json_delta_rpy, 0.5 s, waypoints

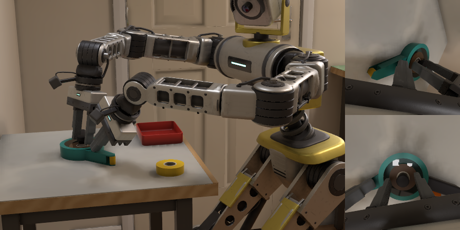R 567 -1 44, 18 4 -98, 23 -97 0, 50. L 556 73 40, 33 -59 -74, 8 -77 64, 0. Base. Camera 955 1322 445, -42 -87 -25, -90 44 -2

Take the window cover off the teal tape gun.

{"right": {"position": {"x": 2.8, "y": 0.6, "z": -1.3}, "rotation": {"roll": -0.3, "pitch": 0.4, "yaw": 0.0}, "grip": 0.09}, "left": {"position": {"x": 0.3, "y": -0.6, "z": -23.8}, "rotation": {"roll": 1.6, "pitch": 1.3, "yaw": 0.1}}, "base": {"forward": -0.1, "left": 0.0, "turn_left": 0.0}}
